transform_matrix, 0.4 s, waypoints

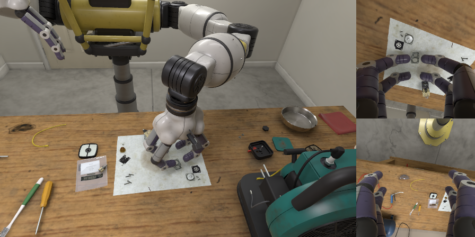R 549 -238 1170, 0 0 -100, -21 98 0, 202, tips 29 -117 235, 29 116 235, -29 116 235, -29 -116 235. L 850 289 938, -4 -1 -100, 37 -93 0, 28, tips 29 27 210, 29 -27 211, -29 -26 210, -29 26 210. Camera 1317 226 1561, -73 10 -68, 8 100 5
right matrix: -0.977 -0.212 0.001 0.549 -0.212 0.977 0.001 -0.238 -0.001 0.001 -1.000 1.170; gripper: 0.202; thumb: 0.029 -0.117 0.235; index: 0.029 0.116 0.235; middle: -0.029 0.116 0.235; ring: -0.029 -0.116 0.235
left matrix: 0.928 0.371 -0.039 0.850 0.370 -0.929 -0.015 0.289 -0.042 -0.001 -0.999 0.938; gripper: 0.028; thumb: 0.029 0.027 0.210; index: 0.029 -0.027 0.211; middle: -0.029 -0.026 0.210; ring: -0.029 0.026 0.210

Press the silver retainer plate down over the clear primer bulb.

right matrix: -0.977 -0.212 0.000 0.549 -0.212 0.977 0.000 -0.238 0.000 0.000 -1.000 1.170
left matrix: 0.927 0.374 -0.025 0.851 0.374 -0.928 -0.011 0.290 -0.027 0.001 -1.000 0.904; thumb: 0.029 0.026 0.210; index: 0.029 -0.026 0.211
